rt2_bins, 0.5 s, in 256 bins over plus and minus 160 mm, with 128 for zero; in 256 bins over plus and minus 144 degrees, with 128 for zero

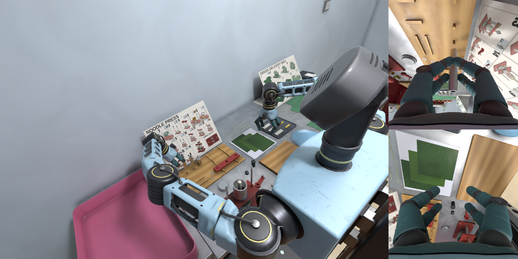R 443 -298 176, 0 0 -100, -98 -22 0, 46, tips 18 -31 131, 19 31 131, -19 31 131, -19 -31 131. L 622 163 132, 0 -42 -91, 100 -1 0, 0, tips 18 7 131, 19 -6 131, -19 -15 131, -19 16 131. Base. Camera -33 374 832, 71 -36 -61, -56 -81 -17

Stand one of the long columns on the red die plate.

0 128 128 128 128 128 128 149 128 128 128 128 128 128 128 128 128 128 128 128 53 120 183 128 128 111 255 128 128 128 128 127 128 128 128 128 128 128 128 128 128 128
